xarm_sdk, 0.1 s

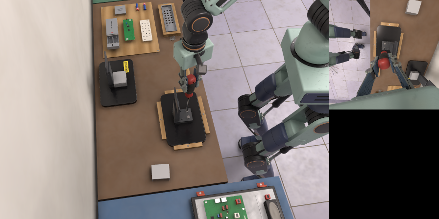R 442 123 997, 1 0 -100, 88 48 1, 31. Base. Camera 497 722 1809, 3 -52 -85, -100 -2 -2
arm.set_servo_cartesian([442.4, 122.9, 997.4, 179.7, 0.3, 118.8])
arm.set_gripper_position(189)
base.move(0.0, 0.0, 0.0)

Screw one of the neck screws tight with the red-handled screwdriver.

arm.set_servo_cartesian([442.2, 124.3, 995.4, 180.1, 0.6, 100.8])
arm.set_gripper_position(0)
